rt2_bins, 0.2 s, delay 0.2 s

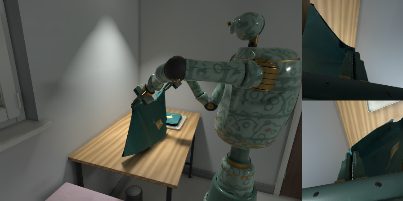R 496 -307 371, 66 -20 -72, -72 12 -69, 4. L 605 48 353, 67 -20 -72, 69 -21 70, 3. Base. Camera 243 1029 704, 25 -92 -30, -96 -26 2

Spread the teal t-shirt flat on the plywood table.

0 135 124 137 127 123 127 241 137 122 140 128 123 126 254 128 128 128
